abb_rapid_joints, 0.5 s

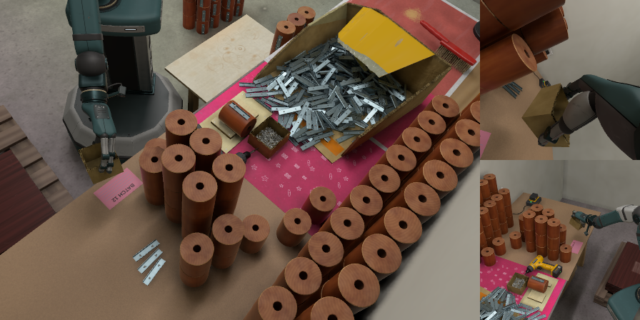R joints -8 26 110 -23 -24, 707 88 900, 54 -18 -82, 79 44 43, 86, tips 15 -5 125, 21 99 126, 4 93 126. Torso joints 487. Camera 1257 301 1829, -51 13 -85, 5 99 13
MoveAbsJ [-7.7,26.0,110.5,-23.1,-24.4], vmax, fine, tool0;
g_MoveTo 86.0;
Set_thumb [14.9,-5.0,125.0];
Set_index [20.8,99.2,126.1];
Set_middle [4.2,92.7,126.1];
Set_torso [487.4];

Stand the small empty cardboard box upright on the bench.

MoveAbsJ [-6.0,46.5,81.7,-7.6,-31.7], vmax, fine, tool0;
g_MoveTo 70.7;
Set_thumb [14.5,4.9,126.9];
Set_index [20.7,94.6,127.2];
Set_middle [4.4,85.1,125.8];
